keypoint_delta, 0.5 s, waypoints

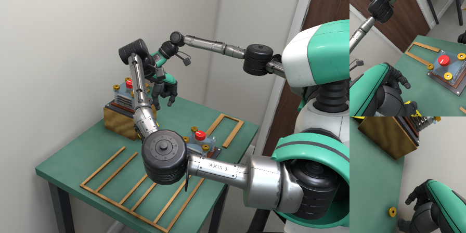R -65 655 1189, -23 94 26, -77 -1 -64, 19, tips 15 23 124, 15 71 125, 6 43 74, -10 40 66, -21 39 60. L 9 547 849, 0 100 -1, -79 0 -62, 16, tips 14 -25 124, 16 -69 126, 6 -43 74, -10 -40 66, -21 -39 60. Base. Camera 709, 5 57 82, 100 -8 0

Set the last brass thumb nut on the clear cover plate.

R501542501504499502497499496t500500500i500500500m500500500r500500500l500500500 L500500500504500503496500497t500500499i500500500m500500500r500500500l500500500 B500500500
